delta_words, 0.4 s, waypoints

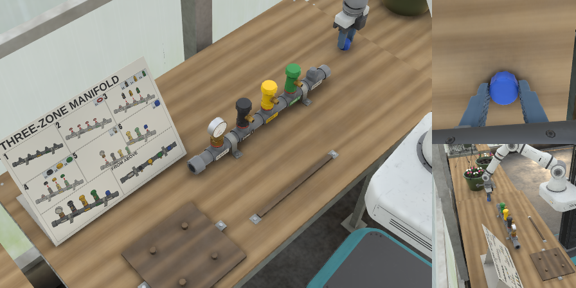R 412 1202 1353, 0 100 -1, 74 1 68, 35. Base. Camera 1228, 0 79 61, 100 0 0

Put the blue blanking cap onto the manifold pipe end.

R left 11 up 38 near 16 ccw 21 close 11 B500500500
